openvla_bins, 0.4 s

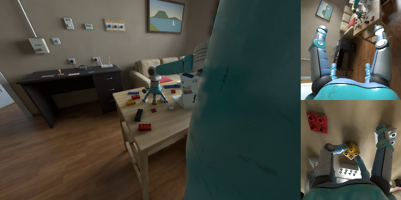R 32 10 708, 1 86 51, 13 -51 85, 26, tips 0 -20 122, 76 0 122, 0 20 122, -85 0 118. L -454 34 -194, 37 -23 90, 87 44 -24, 126, tips 0 73 123, 73 0 123, 0 -73 123, -73 0 123. Base. Head -60 30. Camera 384, 0 -86 -50

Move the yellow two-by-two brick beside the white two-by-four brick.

128 128 128 128 128 128 71 128 118 130 129 128 127 128 140 131 128 128 128 128 128 128 128 128 128 255 128 128 128 128 128 128 128 128 128 128 128 128 128 128 128 128 128
